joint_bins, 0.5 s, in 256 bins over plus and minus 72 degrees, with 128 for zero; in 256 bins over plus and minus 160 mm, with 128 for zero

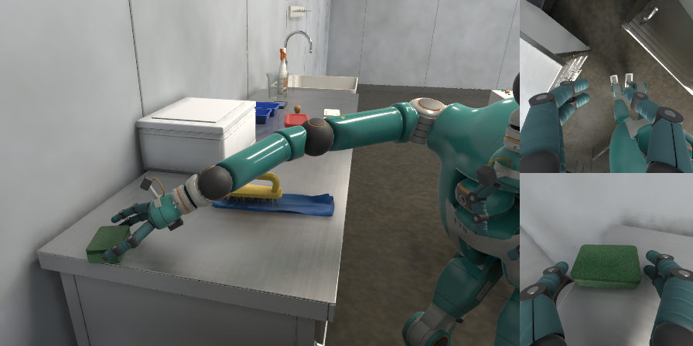R joints 110 42 -87 33 -136 36 -21, 897 -328 32, 85 -29 -44, -34 -94 -2, 112, tips 0 -65 146, 12 64 147, -12 64 146. L joints 123 72 -59 120 -65 103 -20, 400 158 137, 1 0 -100, -17 -98 0, 50, tips 0 34 145, 12 -33 147, -12 -32 146. Torso joints 371. Camera 982 408 462, -47 -79 -39, -86 51 0

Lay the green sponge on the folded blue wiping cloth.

127 126 128 124 129 126 126 213 128 131 128 128 125 128 128 124 128 128 128 128 128 128 128 128 100 128 128 128 128 128 128 128 128 128 128
